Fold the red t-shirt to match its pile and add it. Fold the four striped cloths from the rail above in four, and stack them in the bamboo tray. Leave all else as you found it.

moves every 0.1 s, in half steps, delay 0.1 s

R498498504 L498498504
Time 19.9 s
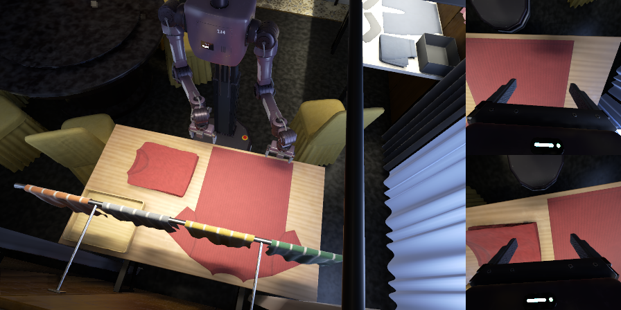C563 R470812435500600500596500473110e440778518 L568814409500600500596500473110e549780496

E490491
E465467
E432437
E403411
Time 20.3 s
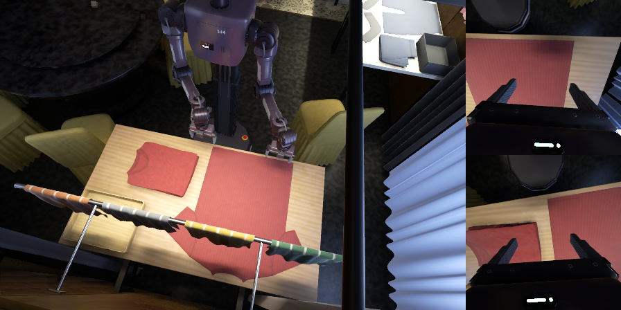C563 R470811435500600500596500473110e440778518 L567814410500600500596500473110e549780496

E390398
E394402
E418423
E451455
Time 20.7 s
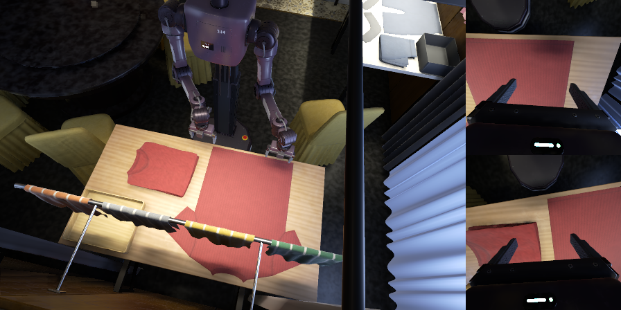C563 R470811435500600500596500473110e440778518 L567814410500600500596500473110e549780496

hold
hold
hold
hold
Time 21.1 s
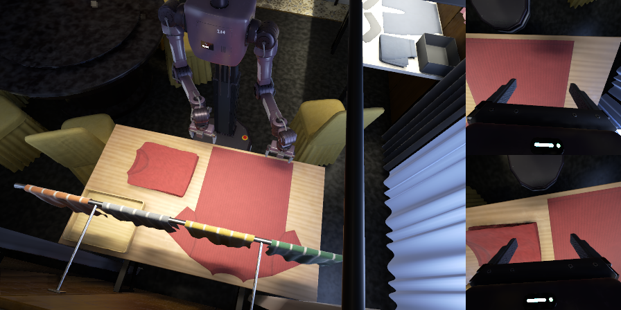C563 R470811435500600500596500473110e440778518 L567814410500600500596500473110e549780496

hold
hold
E500504
E500524
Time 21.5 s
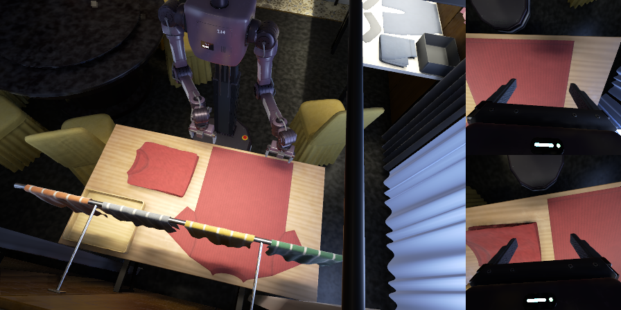C563 R470811435500600500596500473110e440778518 L567814410500600500596500473110e549780496

E500553
E500578
E500586
E500572
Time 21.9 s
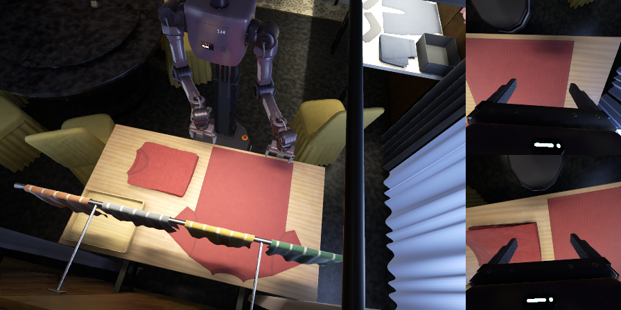C563 R470811435500600500596500473110e440778518 L567814410500600500596500473110e549780496

hold
hold
hold
hold
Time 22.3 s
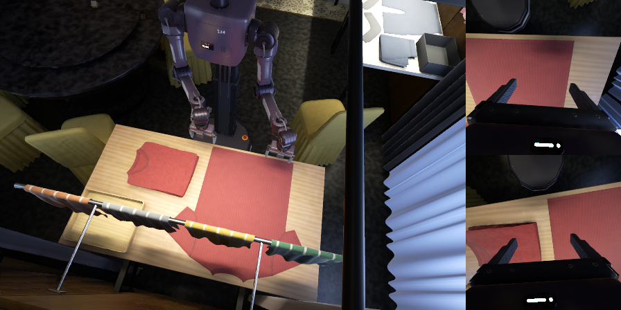C563 R470811435500600500596500473110e440778518 L567814410500600500596500473110e549780496

hold
hold
hold
B501501500
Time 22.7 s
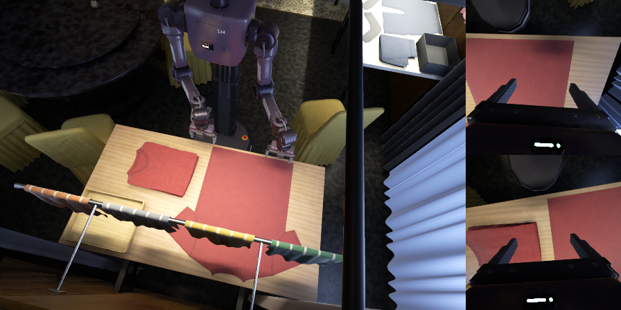C563 R470811435500600500596500473110e440778518 L567814410500600500596500473110e549780496

B505506501
B511513502
B518521502
R505502495 B524529503
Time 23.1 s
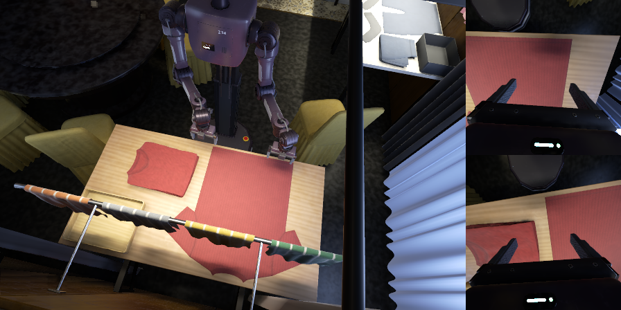C563 R472811432500600500596500473110e442778514 L570813407500600500596500473110e551780493

B530535504
B534540505
B537544506
B539547506
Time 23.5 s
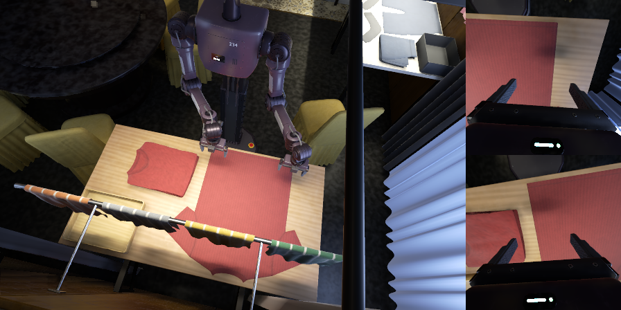C563 R487812412500600500597500474110e453778497 L585814389500600500597500474110e562780477

B542549506
B542550506
B541550506
B540548505
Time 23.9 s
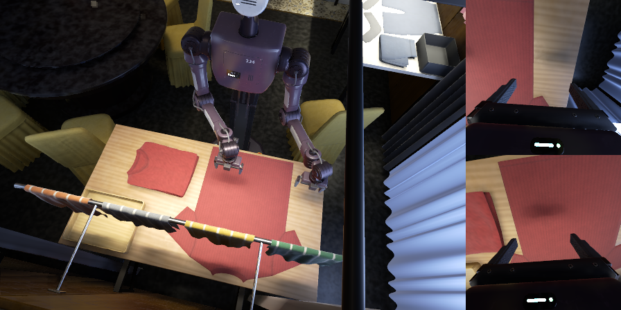C563 R506812388500600500597500476110e470778473 L604814367500600500597500476110e580780455

B538544505
B534540505
B529535504
B524529503
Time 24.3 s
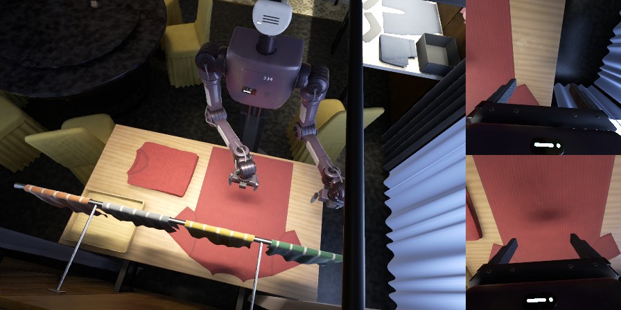C563 R522812367500600500597500478110e486778451 L621814347500600500597500478110e596780435

L497496505 B519522503
B513515502
hold
hold
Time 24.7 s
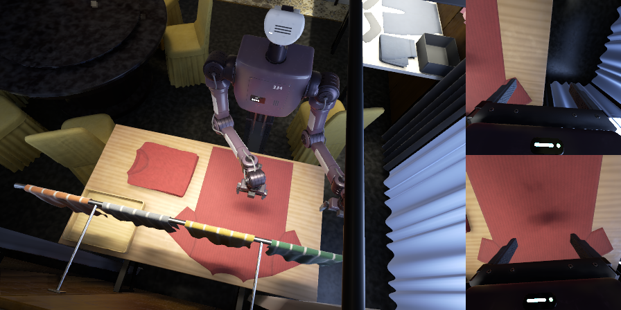C563 R530812358500600500598500478110e494778440 L629814339500600500598501478110e605780425

hold
hold
hold
hold
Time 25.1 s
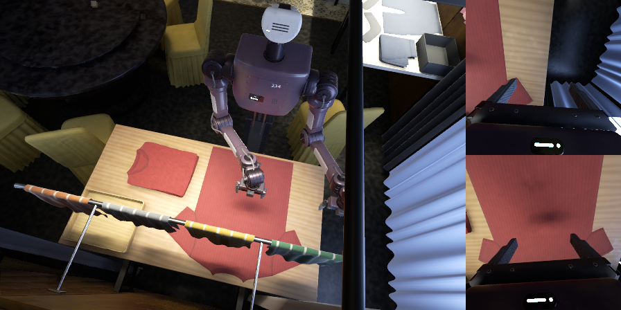C563 R529811360500600500598500478110e494778440 L628813340500600500598500478110e604780424

hold
hold
hold
hold
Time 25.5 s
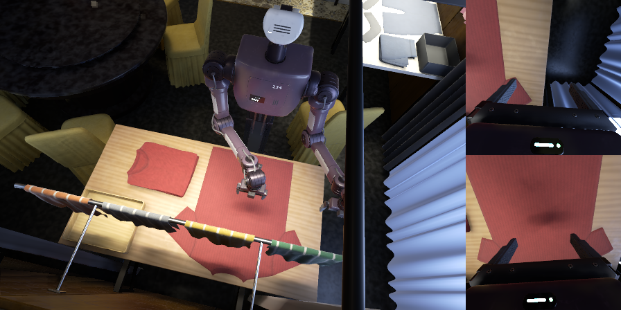C563 R530812359500600500598500478110e495778440 L629814339500600500598500478110e605780424

hold
R500504500 L500504500
R500516500e503516495 L500516500e501516496
R498530502e501534496 L498530502e501534496
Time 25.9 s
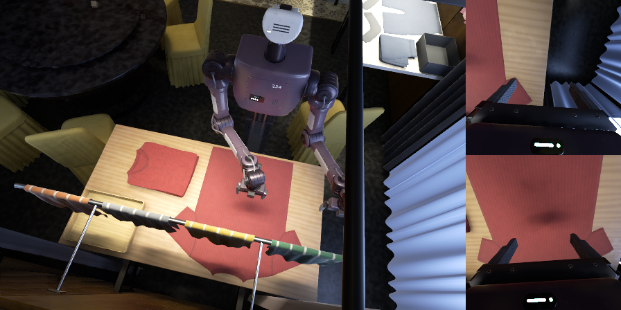C563 R530812359500600500598500478110e495778440 L629815339500600500598500478110e605780424

R499542504e502542498 L499540504e502542498
R498550502e502540500 L498548502e500540498
R498546502e502538500 L498544502e500540498
R498540502e502538498 L498540502e499538496
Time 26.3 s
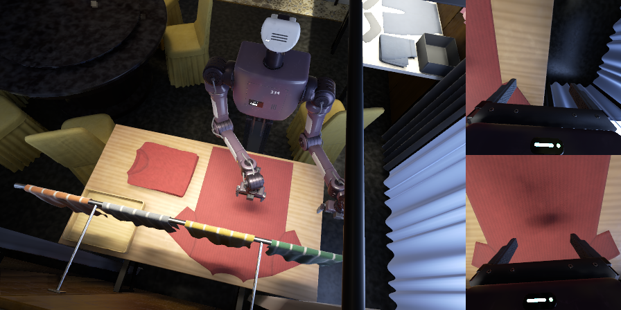C563 R530823359500600500598500478110e495786440 L629825339500600500598500478110e605788424

R498536502e502538498 L498536502e501538496
R498538502e502538498 L498538502e501538496
R498536502e501538496 L498536502e501538496
R498536502e501538496 L498536502e501538496
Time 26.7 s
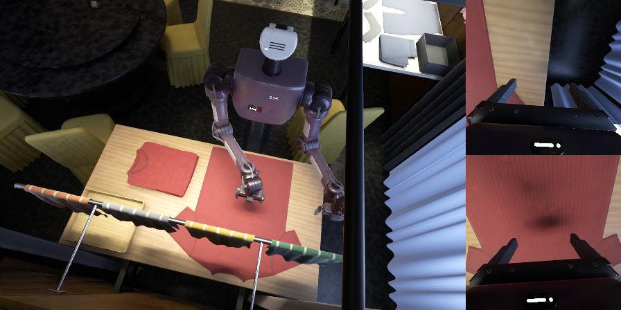C563 R530832359500600500598500478110e495795440 L629834339500600500598500478110e604797424

R498536502e501538496 L498534502e501538496
R498528502e501538496 L498526502e503538495
R498514502e503526495 L498512502e503528493
R498502502
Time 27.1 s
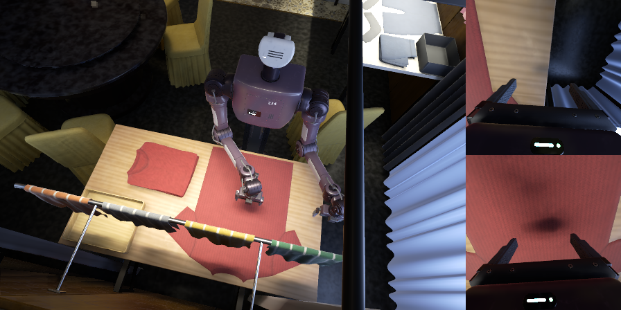C563 R530839359500600500598500478110e495804440 L629841339500600500598500478110e605806424

hold
hold
hold
L498500502
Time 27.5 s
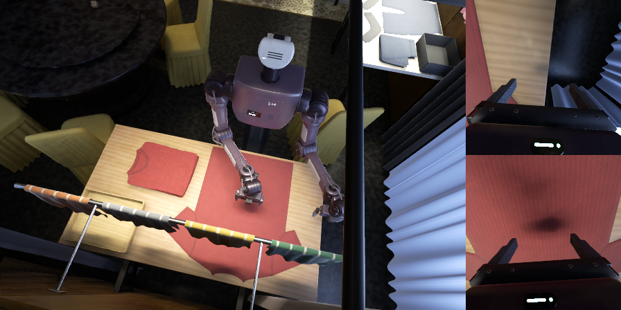C563 R530839359500600500598500478110e495805440 L629841339500600500598500478110e605807424

L500500500
L502496491497500495500
L507492478491498488500
L512490461486496483500
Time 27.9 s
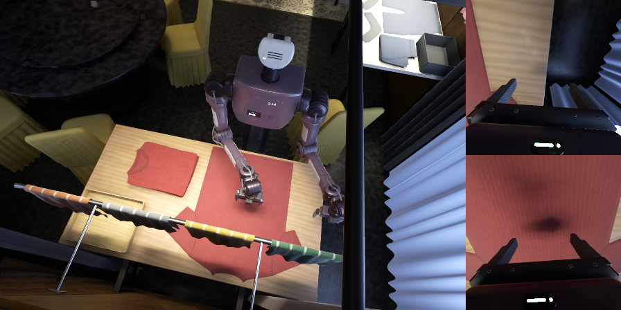C563 R530839359500600500598500478110e495805440 L629841337503600498598497478110e605807424

L512486444479496480500e521494485
L509480430472496477500e523492485
L501476420467496479500
L491474414463498481500
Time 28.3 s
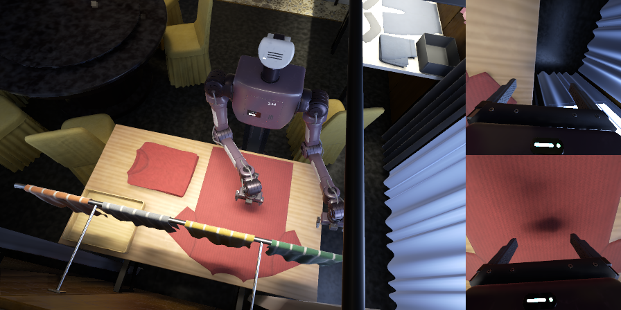C563 R530839359500600500598500478110e495805440 L632838323519597482596478484110e611806422

L478474411460502486500e545484482
L461478416457506493500e550480485
L445486426460510503500e548478485
L434498443466512512500e546476486
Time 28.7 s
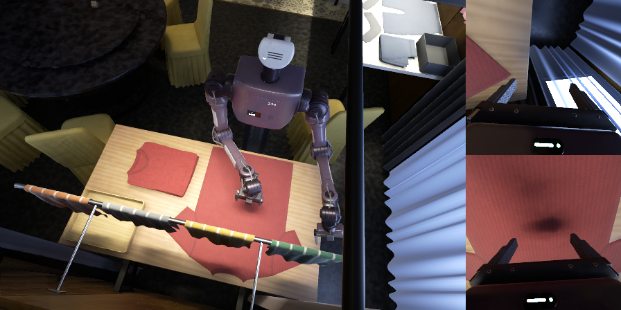C563 R530839359500600500598500478110e495805440 L626833304526585454594466491110e621802418

L428510463473514518500e544476486
L429524483483516524500e543476489
L433532501491514526500e538474487
L442536515500512527500e534474488
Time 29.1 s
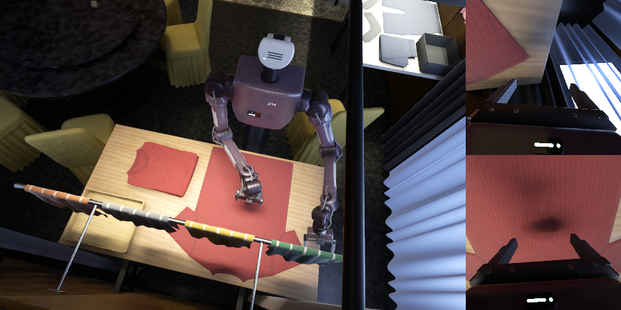C563 R530839359500600500598500478110e495805440 L611837296509578438597478486110e631797416

L452536525505510523500e528478490
L463534529509506521500e523482491
L475528528510504516500e517484492
L484518522507504513500e511488495
